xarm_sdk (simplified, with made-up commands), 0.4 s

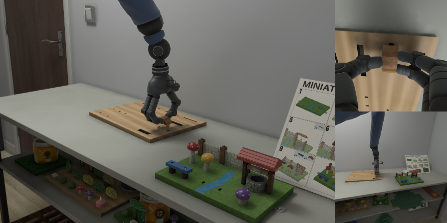R 504 -798 49, 7 -3 -100, -94 34 -8, 24, tips 0 -27 158, 15 20 160, -15 20 160. Base. Camera -589 -1388 475, 85 44 -30, 47 -88 2
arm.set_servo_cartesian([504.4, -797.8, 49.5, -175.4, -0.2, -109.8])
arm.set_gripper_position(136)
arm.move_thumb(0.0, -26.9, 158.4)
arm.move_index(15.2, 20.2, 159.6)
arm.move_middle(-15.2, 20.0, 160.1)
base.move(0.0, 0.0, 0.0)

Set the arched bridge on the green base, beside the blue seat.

arm.set_servo_cartesian([502.9, -800.7, 61.6, -175.4, -0.2, -109.8])
arm.set_gripper_position(54)
arm.move_thumb(0.0, -15.8, 154.0)
arm.move_index(15.2, 10.8, 155.7)
arm.move_middle(-15.2, 9.7, 156.0)
